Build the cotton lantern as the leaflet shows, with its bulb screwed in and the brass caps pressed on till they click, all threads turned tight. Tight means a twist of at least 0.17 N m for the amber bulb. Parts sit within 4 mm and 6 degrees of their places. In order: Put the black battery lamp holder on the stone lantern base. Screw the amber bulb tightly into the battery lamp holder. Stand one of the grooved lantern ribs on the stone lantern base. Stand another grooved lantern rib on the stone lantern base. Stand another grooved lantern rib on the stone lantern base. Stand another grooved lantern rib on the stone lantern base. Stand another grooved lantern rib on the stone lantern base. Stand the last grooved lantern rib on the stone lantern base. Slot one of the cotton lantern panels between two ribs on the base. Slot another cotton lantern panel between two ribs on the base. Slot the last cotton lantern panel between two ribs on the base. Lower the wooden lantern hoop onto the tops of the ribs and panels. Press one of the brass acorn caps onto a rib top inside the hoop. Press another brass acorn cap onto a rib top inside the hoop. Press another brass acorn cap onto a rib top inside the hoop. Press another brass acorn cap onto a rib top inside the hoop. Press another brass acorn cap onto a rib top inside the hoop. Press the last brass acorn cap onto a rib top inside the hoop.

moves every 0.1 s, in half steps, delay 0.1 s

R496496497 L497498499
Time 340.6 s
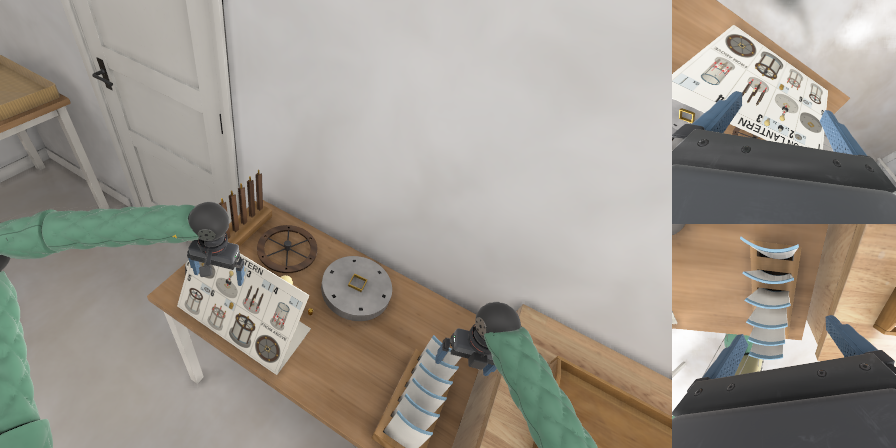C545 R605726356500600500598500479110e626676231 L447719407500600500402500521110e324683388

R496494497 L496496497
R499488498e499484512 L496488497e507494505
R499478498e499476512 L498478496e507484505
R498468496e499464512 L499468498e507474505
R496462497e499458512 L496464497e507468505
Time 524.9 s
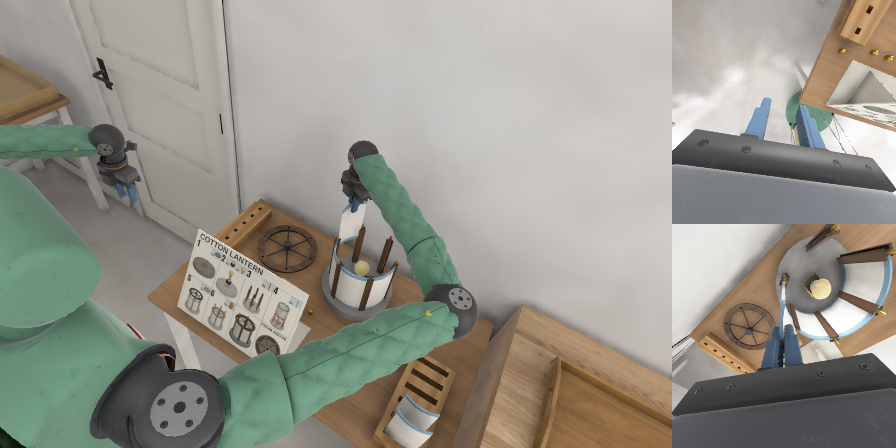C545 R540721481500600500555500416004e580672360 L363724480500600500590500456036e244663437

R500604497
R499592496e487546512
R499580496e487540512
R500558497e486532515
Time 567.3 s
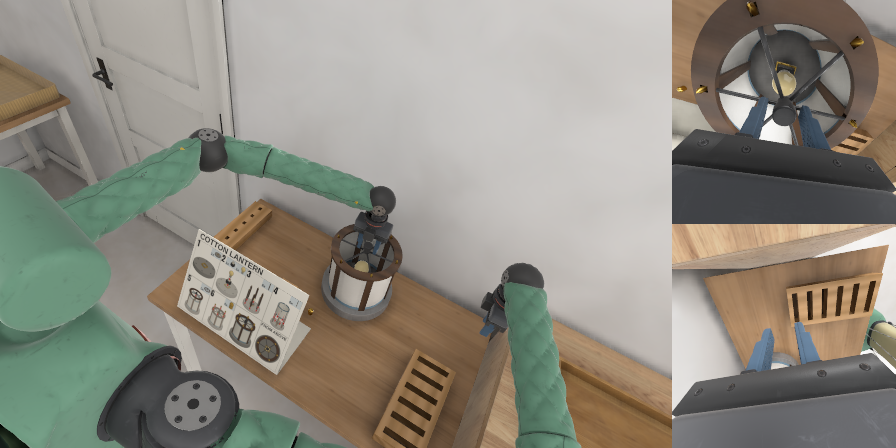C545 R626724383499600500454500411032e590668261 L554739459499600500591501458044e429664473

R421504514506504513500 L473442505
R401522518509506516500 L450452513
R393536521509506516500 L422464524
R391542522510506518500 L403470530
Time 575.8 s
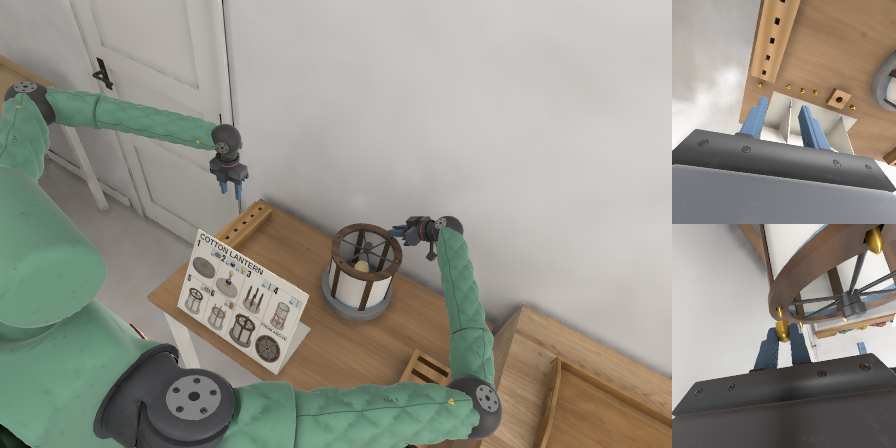C545 R575734475443564551433500426017e590694320 L440724493499600500591500458044e315653488

R497502497
R497506497
R496508498
R497510500
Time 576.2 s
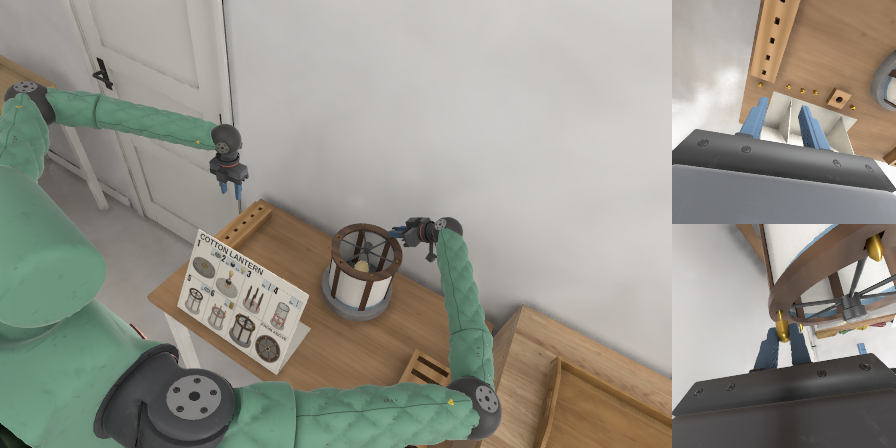C545 R575736474443564551433500426017e590695319 L440724492499600500591500458044e315653488

R497508500
R497508500
R499506499
R497508497
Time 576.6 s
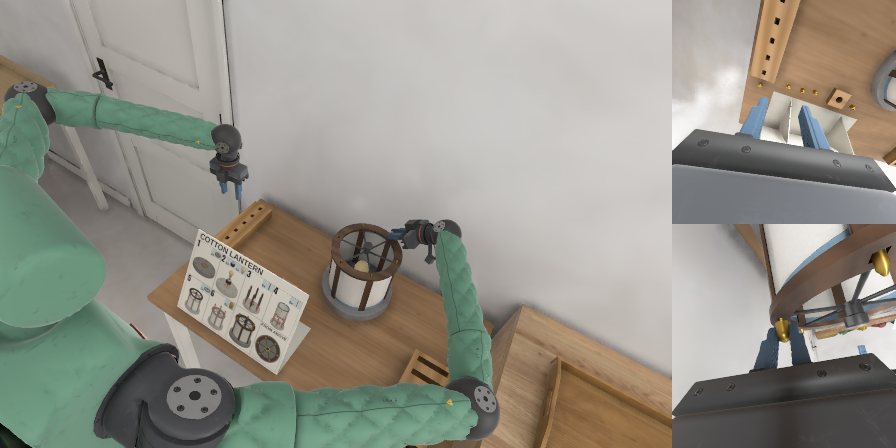C545 R575738474443564551433500426017e590696320 L440724493499600500591500458044e315653488

R497508497
R496510498
R497514500
R497520500
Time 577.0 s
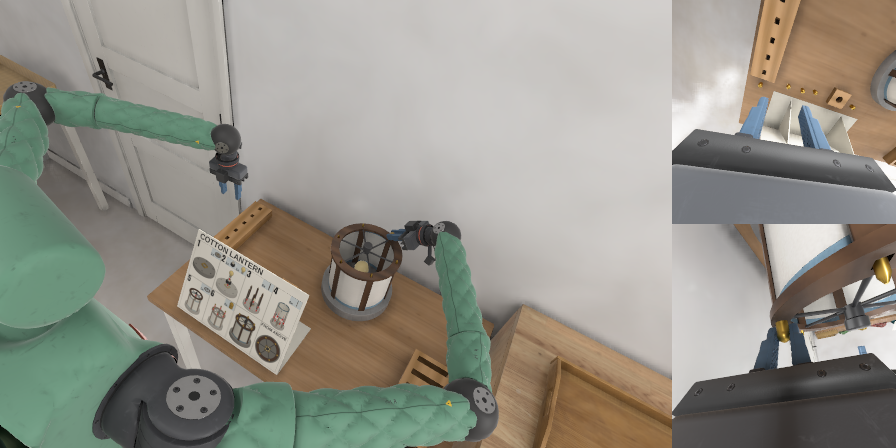C545 R575738474443564552433500426017e589697320 L440724492500600500591500458044e315653488

R499524499
R497526497
R499498499499500499500
hold
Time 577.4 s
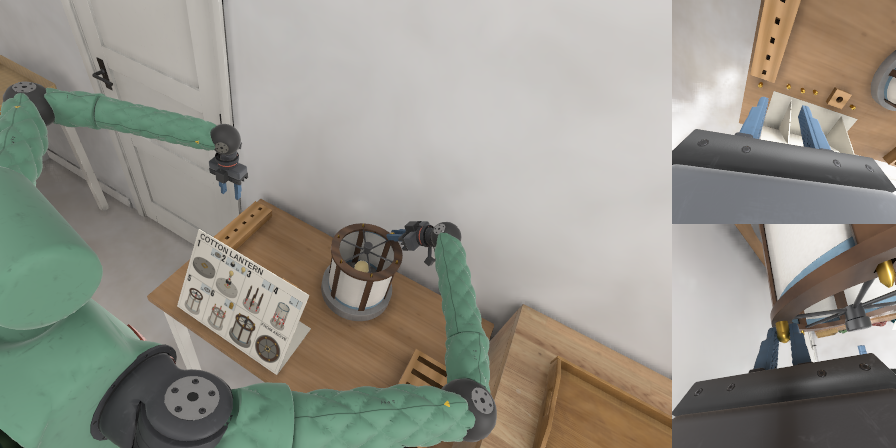C545 R575739474443563552433500426017e589698320 L440724492500600500591500458044e315653488

R497496500
hold
hold
hold
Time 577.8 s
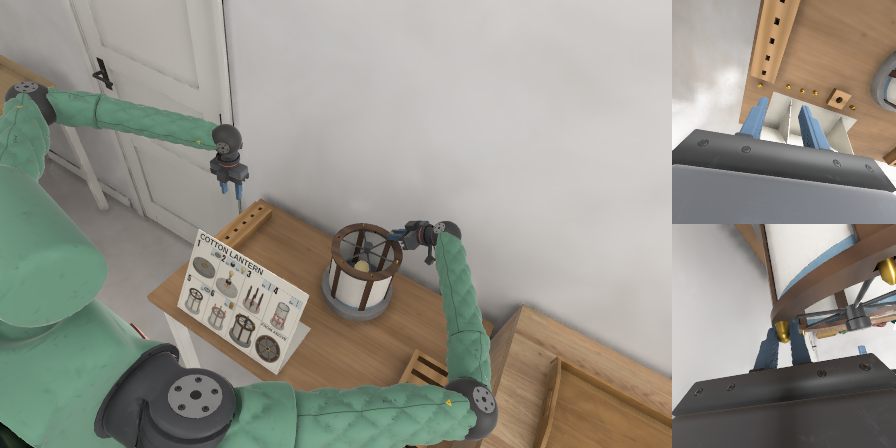C545 R575739475443564552433500426017e589697320 L441724493499600500591500458044e315653488

hold
hold
R496496498499500499515
hold
hold
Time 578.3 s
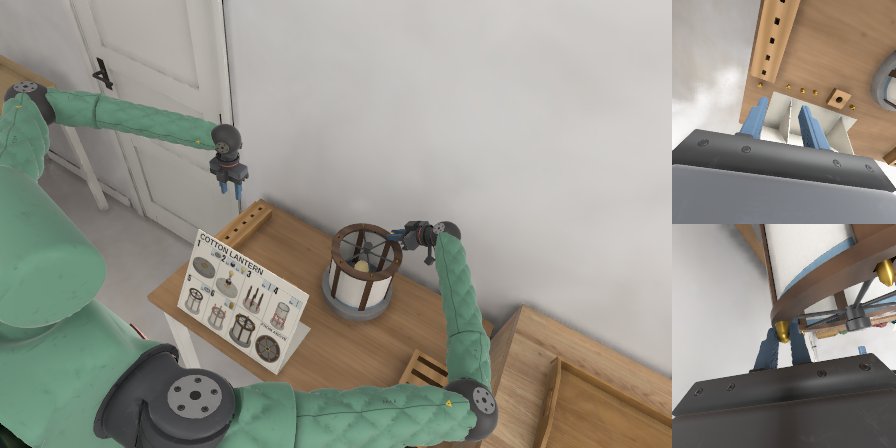C545 R575739474443564552433501426017e589697319 L440724493499600500591500458044e315653488

hold
R499490499 L492506497500500500494
R499466499 L475534490
R502444490497500497500 L458564483
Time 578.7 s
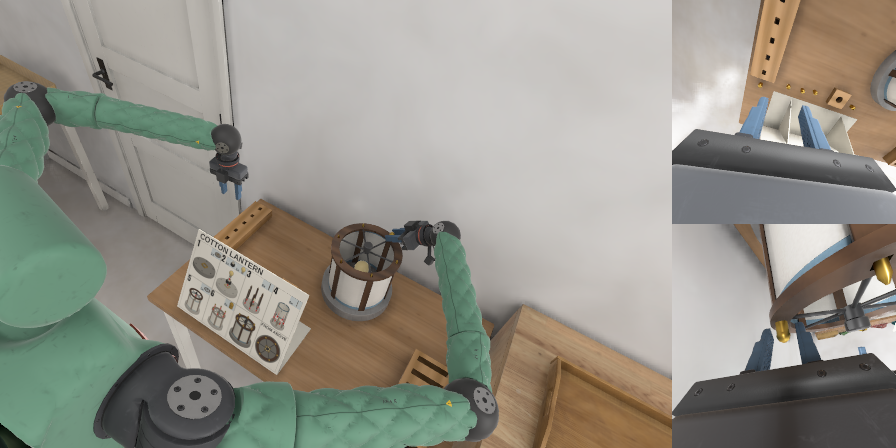C545 R575738474443564552433500426032e589697319 L440725492499600500591500458044e314653488

R515442468493500493500 L448586477500502500500
R529454442488500487500 L445596477e472544493
R546466416484500482500 L443604475500502500500e472546490
R551472404481500482500 L447602477e475544490
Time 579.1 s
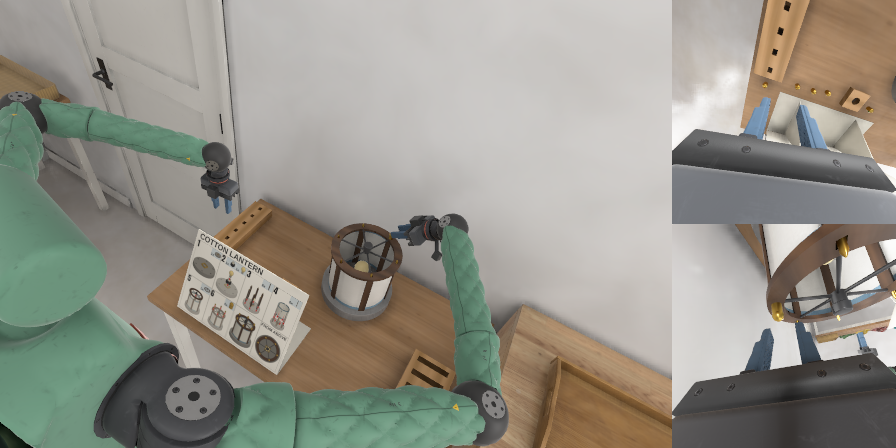C545 R579728466448571548433501426032e592688312 L430744488499600500590501457038e305663485

R558480397480500480500 L449606476500502500500e478548490
R557484396480498480500 L452608479e485546492
R555486400481498479500 L456604483500502500500e492542494
R557484398481500479500 L461606484
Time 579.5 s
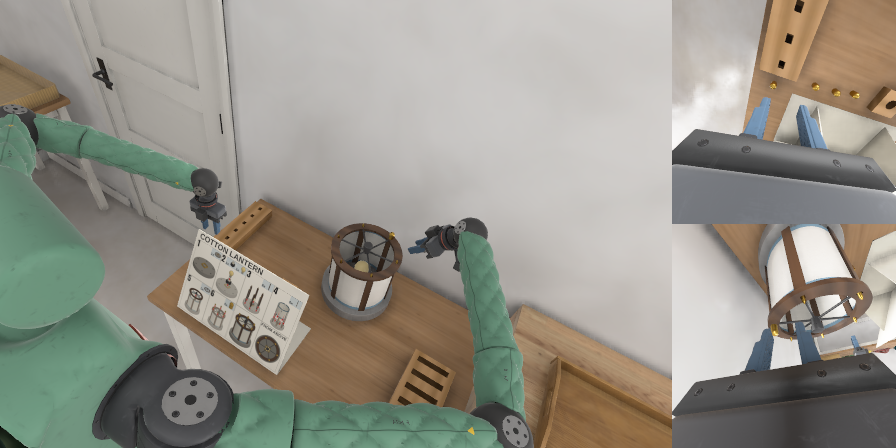C545 R590725448457582539433500426032e594682301 L421763484499600500590501456038e300669483

R557486396481500479500 L470602487501502499500
R557486396481500479500e500472452 L479586492501502499500
R557488396480500480500e498470453 L488566495
R557488396480500480500 L496544498
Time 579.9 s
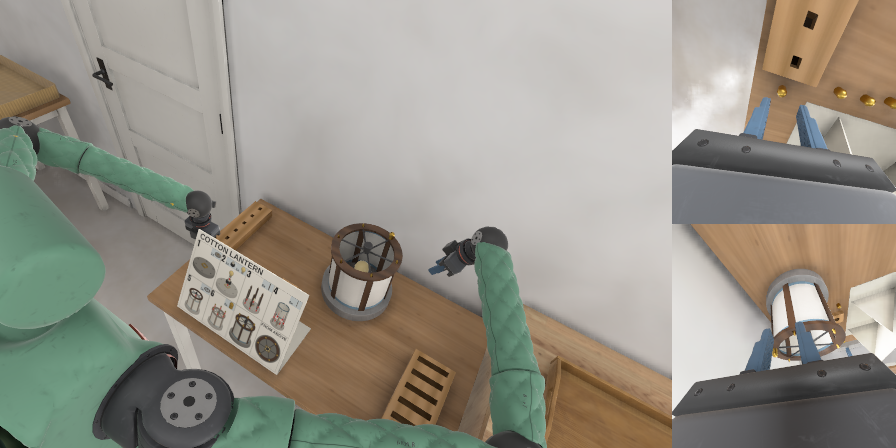C545 R604722425472592526433501426032e594673283 L414786481499600500589501454038e299679482

R557490396480500480500 L500520500
R557490396481500479500
R557492396481500479500
R556496397481500479500
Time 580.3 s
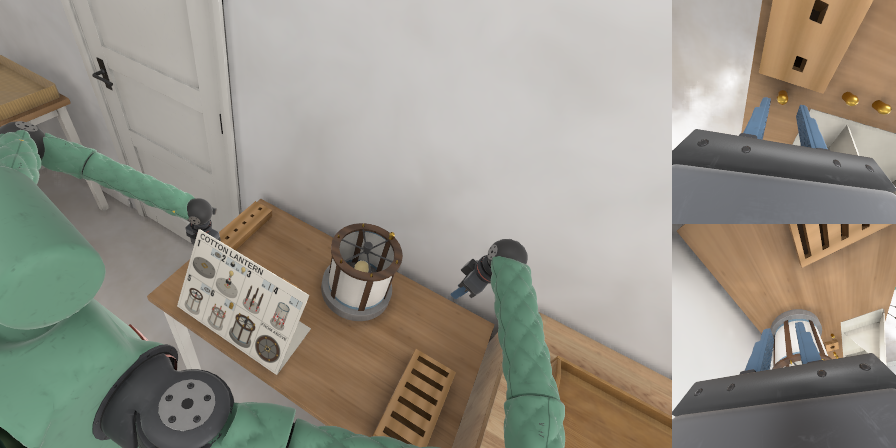C545 R615721406483597515433500426032e593670274 L415790481499600500589501455038e300681482

R549500408481500482500
R541506423484500485500 L497498500
R529512448489498488500
R518514466492500491500
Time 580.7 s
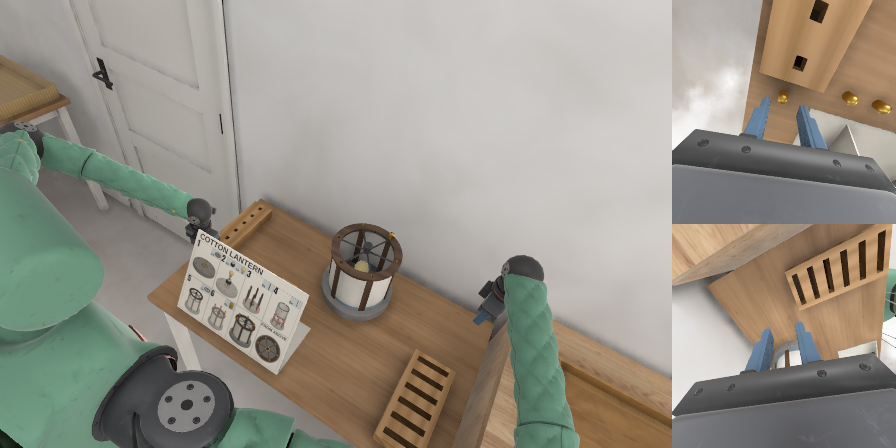C545 R626722386497600503433500426032e590668262 L414790481500600500589501455038e300681482

R505508485
hold
hold
hold
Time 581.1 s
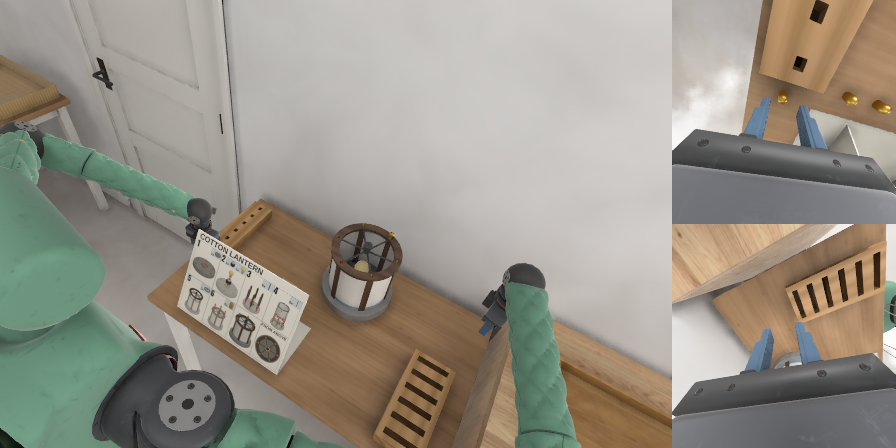C545 R628724383500600500433500426032e590668261 L415790481499600500589501455038e300681482

hold
hold
R496494498
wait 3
L496526498
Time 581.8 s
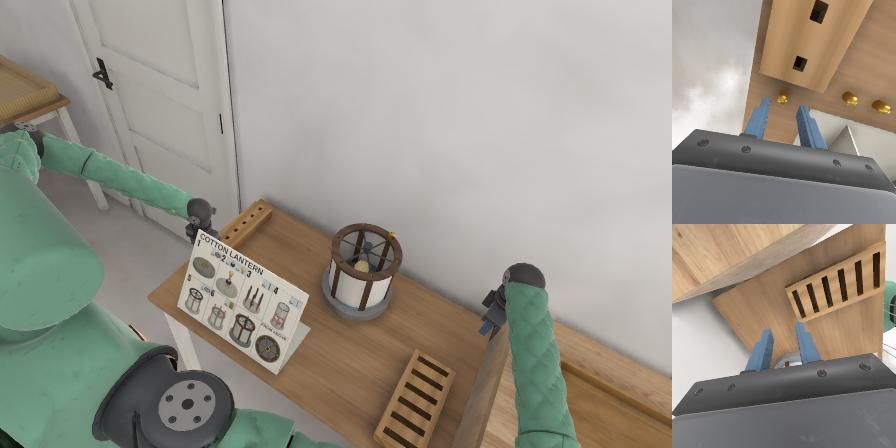C545 R628724383500600500433500426032e590668261 L414790481500600500589501455038e300681482

L493552498e522520507
L493556498e524526506
L496538498e524520506
L497522497e517516504
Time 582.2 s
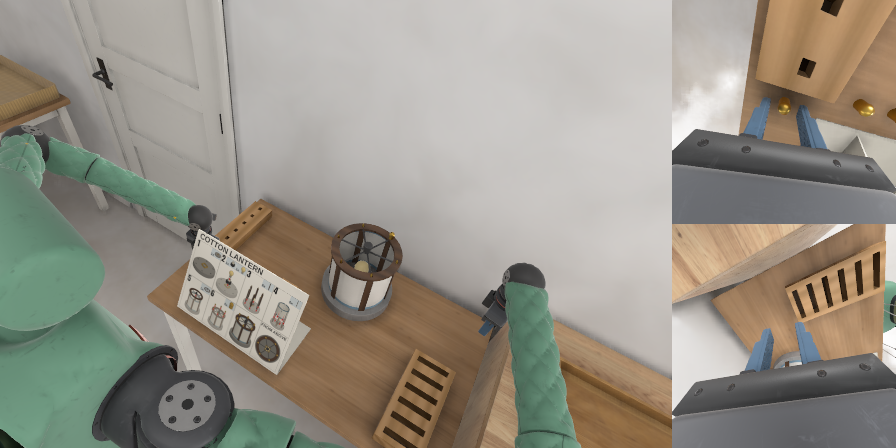C545 R628724383500600500433500426032e590668261 L414800481499600500589501455038e302684482

R496496498 L499506499
hold
L497496500500500500462
hold
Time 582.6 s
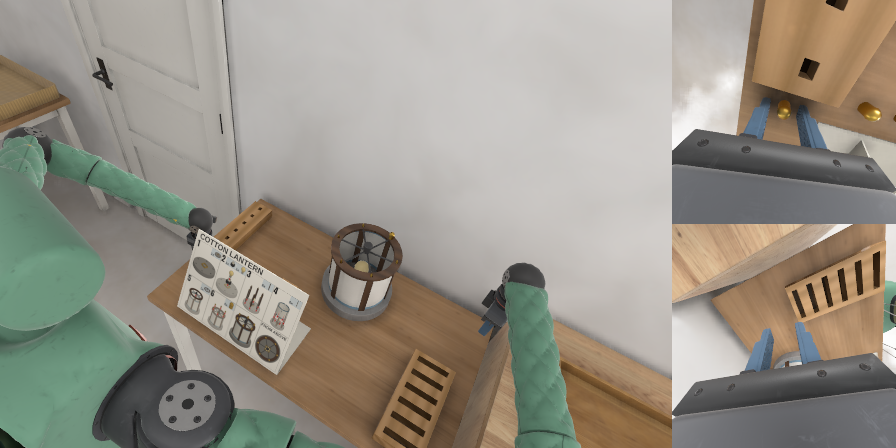C545 R628724383500600500433500426032e590668261 L414801481499600500589501455038e303685482

hold
hold
R497496500 L499498499
hold
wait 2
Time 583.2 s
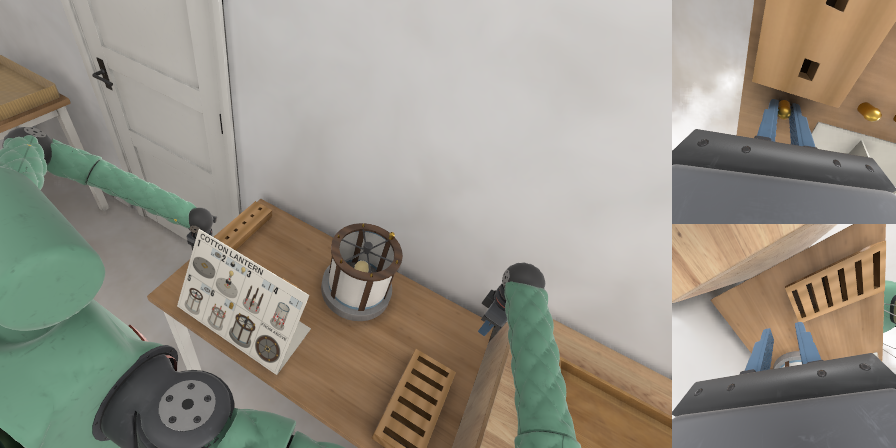C545 R628724383500600500433500426032e590668261 L414801481499600500589501455017e303685482

L501462501
L511424506
L533406519e518462514
L552412529
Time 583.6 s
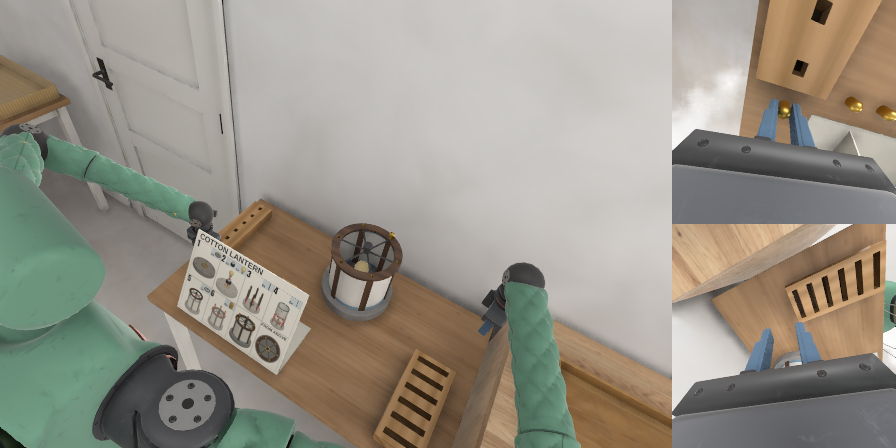C545 R628724383500600500433500426032e590668261 L416791482500600500589501455017e301682482

L571424541
L585436547
L589448546e589484531
L593450541
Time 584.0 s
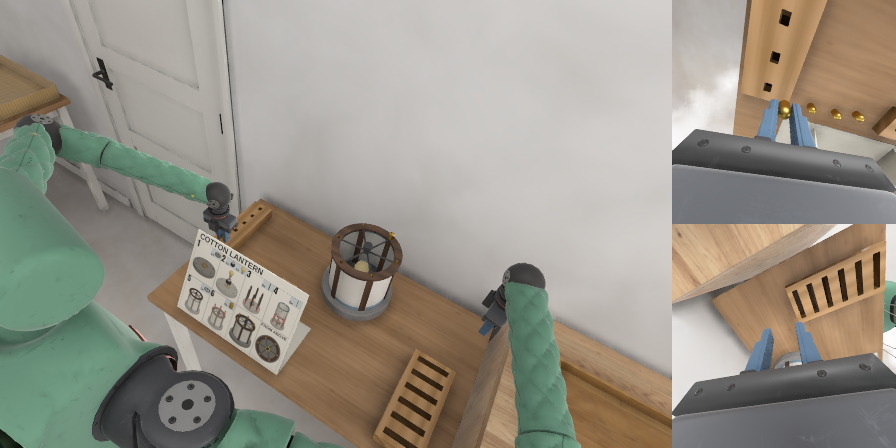C545 R628724383500600500433500426032e590668261 L431777491499600500589501455017e311677487

L596448527
L597448513
L599446500
L602446492e605488516
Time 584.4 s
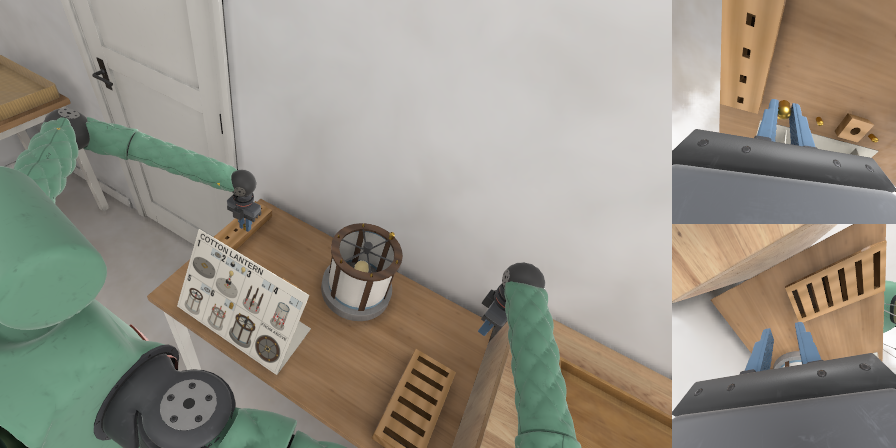C545 R628724383500600500433500426032e590668261 L452767496499600500589501455017e328673492

L600446483e607486512
L600446478e607482509
L598448472
L595448469
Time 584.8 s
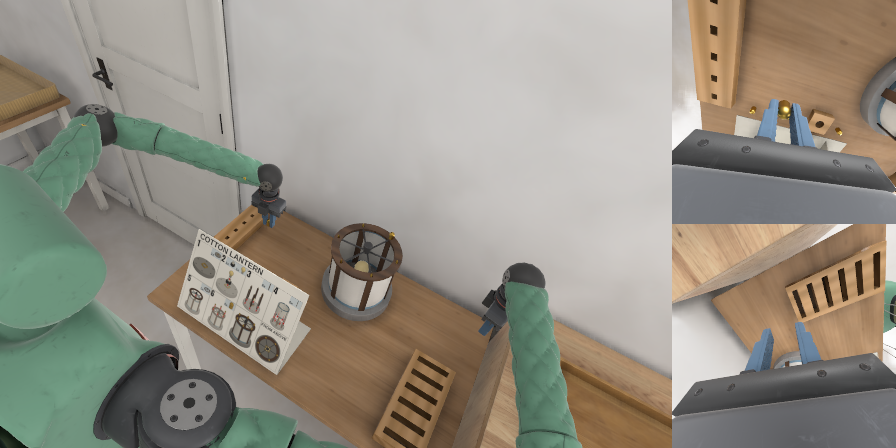C545 R628724383500600500433500426032e590668261 L476755492499600500589501455017e353668495

L596444463
L591448461
L596448457
L594450459e607486485
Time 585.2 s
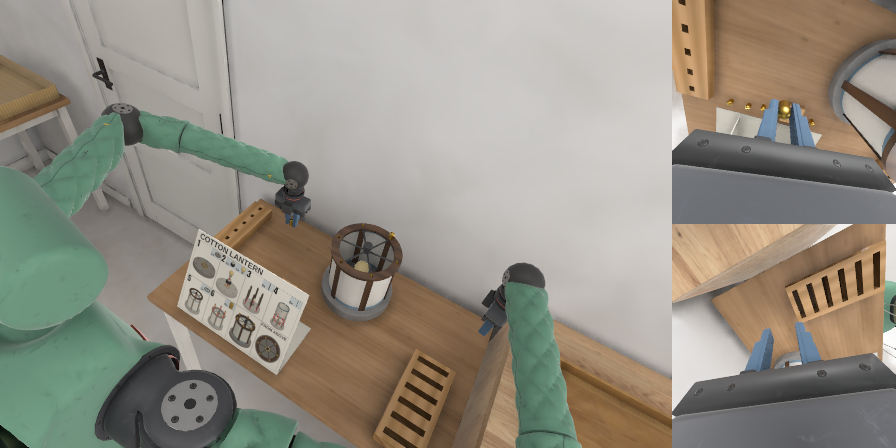C545 R628724383500600500433500426032e590668261 L493746485499600500589501455017e367666494

L594450459e609482481
L594450459
L593456457
L593460457
